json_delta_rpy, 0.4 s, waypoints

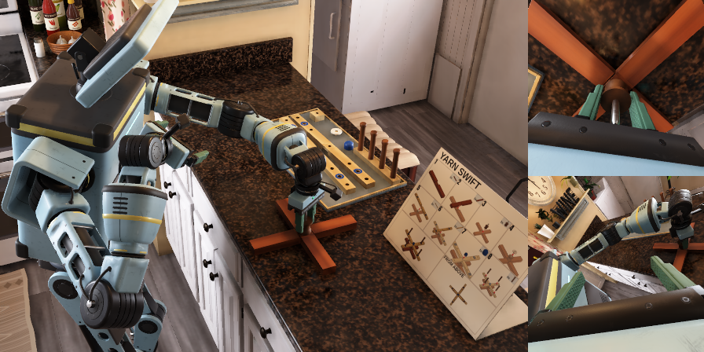R 281 -115 410, 18 90 -40, 86 -35 -39, 110. L 566 57 53, 0 1 -100, -50 -87 -1, 43. Base. Camera 636 -1348 1209, -11 81 -58, 99 14 1

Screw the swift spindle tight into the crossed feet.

{"right": {"position": {"x": 0.3, "y": 0.3, "z": 0.3}}, "left": {"position": {"x": -2.1, "y": 1.7, "z": -5.1}, "rotation": {"roll": -0.6, "pitch": 0.8, "yaw": -50.0}, "grip": 0.30}, "base": {"forward": 0.0, "left": -0.1, "turn_left": 0.0}}
